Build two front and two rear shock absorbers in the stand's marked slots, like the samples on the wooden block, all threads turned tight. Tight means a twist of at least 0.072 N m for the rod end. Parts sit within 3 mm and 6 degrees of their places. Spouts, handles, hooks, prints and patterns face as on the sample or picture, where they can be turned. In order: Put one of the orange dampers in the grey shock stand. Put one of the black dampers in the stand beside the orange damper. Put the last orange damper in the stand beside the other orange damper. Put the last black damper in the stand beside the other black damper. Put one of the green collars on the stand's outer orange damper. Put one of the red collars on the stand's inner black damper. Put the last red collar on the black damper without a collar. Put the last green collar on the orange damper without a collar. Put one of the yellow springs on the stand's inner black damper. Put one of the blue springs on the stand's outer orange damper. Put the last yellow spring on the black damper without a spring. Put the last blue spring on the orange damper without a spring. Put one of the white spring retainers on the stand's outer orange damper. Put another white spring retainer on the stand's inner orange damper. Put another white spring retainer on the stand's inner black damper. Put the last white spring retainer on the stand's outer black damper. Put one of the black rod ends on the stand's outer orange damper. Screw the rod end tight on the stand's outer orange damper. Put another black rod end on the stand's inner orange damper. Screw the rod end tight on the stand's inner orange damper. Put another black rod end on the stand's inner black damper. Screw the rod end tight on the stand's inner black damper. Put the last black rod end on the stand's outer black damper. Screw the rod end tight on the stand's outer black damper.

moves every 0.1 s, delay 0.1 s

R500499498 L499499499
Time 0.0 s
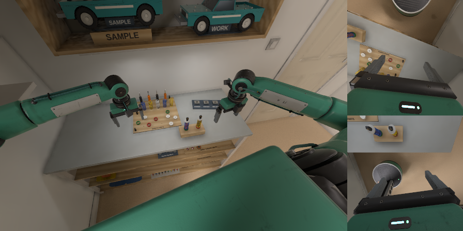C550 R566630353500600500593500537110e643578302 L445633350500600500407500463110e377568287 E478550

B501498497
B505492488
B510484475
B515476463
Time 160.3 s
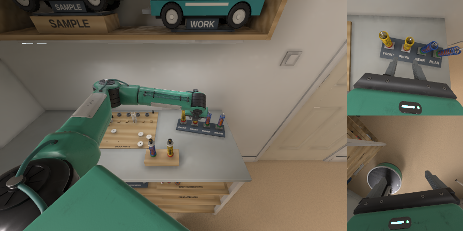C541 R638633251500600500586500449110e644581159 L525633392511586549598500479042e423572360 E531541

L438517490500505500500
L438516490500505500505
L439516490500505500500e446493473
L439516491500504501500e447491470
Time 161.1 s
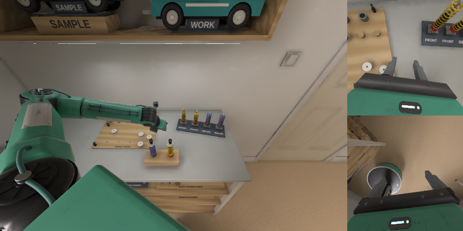C541 R638633252500600500586500449110e645582159 L475647384518586547594500465047e378569335 E531541

L468511495500502500500
L479511496500502500500
L489510498
L495508499
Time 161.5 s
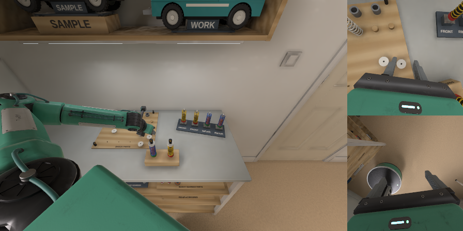C541 R638633252500600500586500449110e645582159 L463653382519586547593500462047e372567328 E531541

L499505499
L500503499
hold
hold
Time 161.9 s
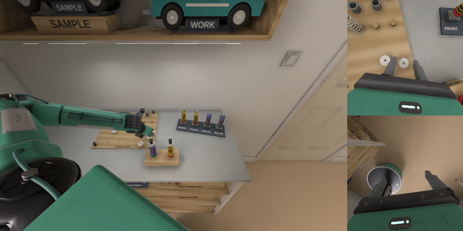C541 R638633252500600500586500449110e645582159 L462655382519586547593500462047e372568329 E531541

hold
hold
hold
L501499499
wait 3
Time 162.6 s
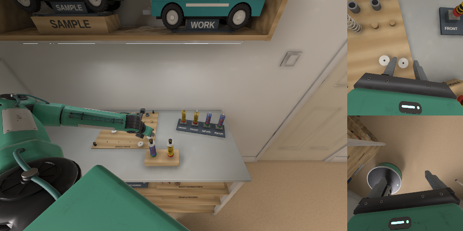C541 R638633252500600499586500449110e645582159 L463655382519586547593500462047e372568329 E531541

L500506501
L500512502
L499515501
L499513499
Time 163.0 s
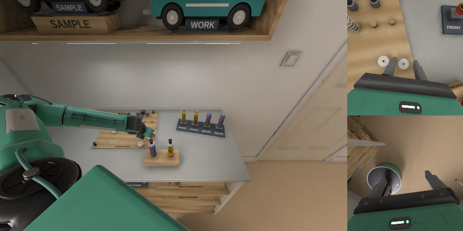C541 R638633252500600499586500449110e645582159 L463659383519586546593500462047e374569330 E531541

L500509499
L500504499
hold
hold
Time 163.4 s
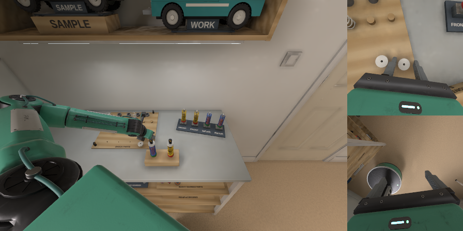C541 R638633252500600500586500449110e645582159 L463662383519586547593500462047e374570331 E531541

L499499499500500501460
L499499499500500500460
L500499499500500500465
hold
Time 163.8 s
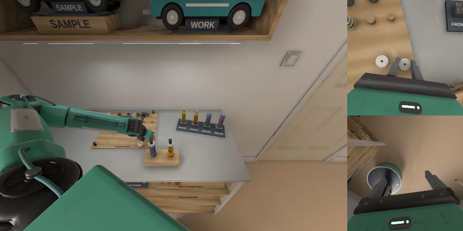C541 R638633252500600499586500449110e645582159 L463662383519587546593500462032e374570331 E531541

hold
hold
L501492500
L504485500
L514481502500499500500
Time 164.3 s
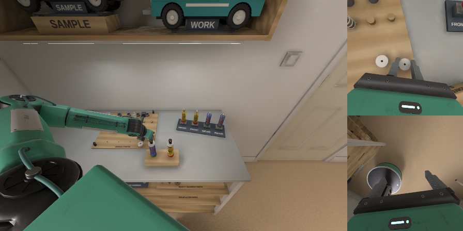C541 R638633252500600499586500449110e645582159 L463660383519587546593500462032e374569331 E531541

L526480504500498500500
L541476507500497500500
L551472508500497500500e537503533
L556469509500497500500
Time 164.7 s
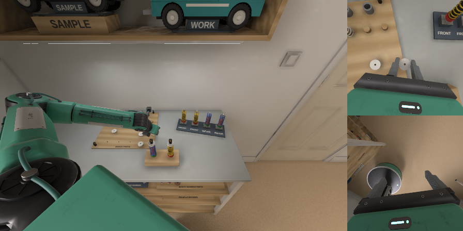C541 R638633252500600499586500449110e645582159 L476651385517587547594500465032e384571340 E531541

L557468510500496500500
L558469509500496500500
L559470509501496500500
L560472510501496500500
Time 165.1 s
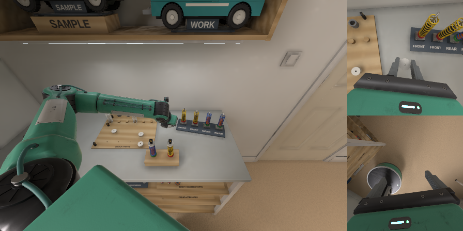C541 R638633252500600499586500449110e645582159 L501638389514587547596500470032e405571354 E531541

L560475510500496500500
L562478510500496499500
L562482510501496499500e567494516
L563485510501496500500e567496511
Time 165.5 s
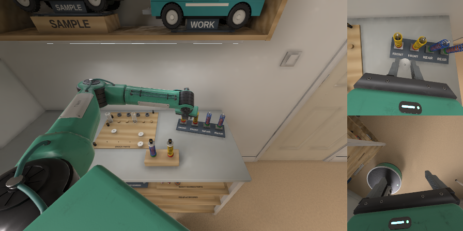C541 R638633252500600499586500449110e644582159 L526628394512587548597500476032e431569362 E531541

L564487510500496500500e569497506
L564491510500496499500
L562493511501496499500
L556494510501496500500
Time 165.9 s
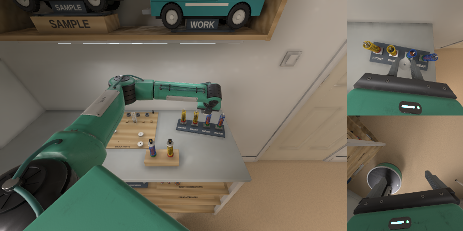C541 R638633251500600500586500449110e644582159 L554623398509587549598500482032e460568363 E531541

L549494508501497500500
L536498506501498499500
L525502505501498499500
L512505503
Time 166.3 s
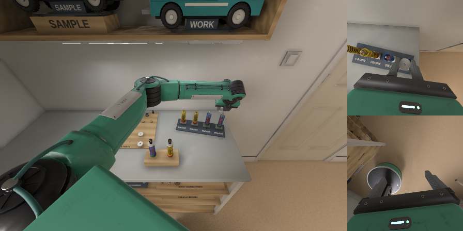C541 R637633251500600500586500449110e644581159 L573622402506587550599500487032e478569359 E531541

L504506501
L499506501
hold
hold
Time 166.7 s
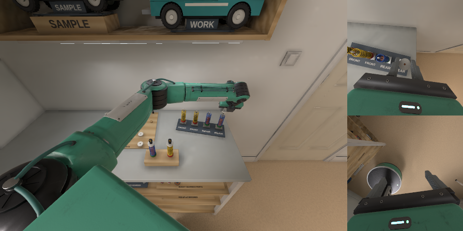C541 R637633251500600500586500449110e644581159 L576625402506586550599500488032e480570358 E531541

L499499499
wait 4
L497499500
hold
hold
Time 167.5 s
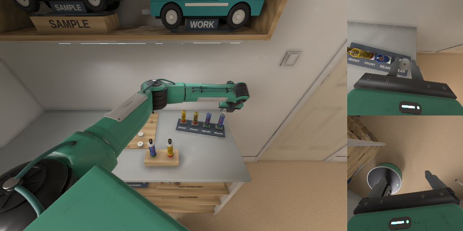C541 R637633251500600500586500449110e644581159 L575625402506586550599500488032e480570359 E531541

hold
L498500499
L498502500499500500500
L499504500
L499504500
